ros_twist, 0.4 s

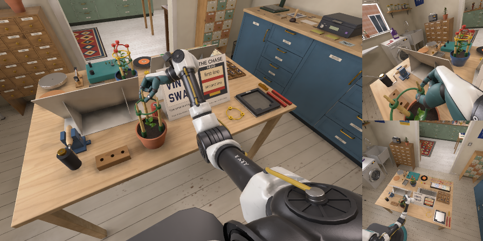R 601 -140 241, -29 69 -67, 93 37 -2, 8, tips 16 30 124, 15 63 125, 7 44 67, -10 41 61, -22 40 54. Base. Head -27 47. Camera 75 -40 671, 59 -31 -74, -45 -89 1

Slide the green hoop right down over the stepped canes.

twist: {linear: {x: 0.000, y: 0.001, z: -0.020}, angular: {x: 0.00, y: 0.00, z: 0.00}}
gripper: {position: 0.000}
thumb: {thumb_x: 0.000, thumb_y: 0.000, thumb_z: 0.000}
index: {index_x: 0.000, index_y: 0.000, index_z: 0.000}
middle: {middle_x: 0.000, middle_y: 0.000, middle_z: 0.000}
ring: {ring_x: 0.000, ring_y: 0.000, ring_z: 0.000}
little: {little_x: 0.000, little_y: 0.000, little_z: 0.000}
cmd_vel: {linear: {x: 0.000, y: 0.000}, angular: {z: 0.000}}
head: {pan: 0.00, tilt: 0.00}
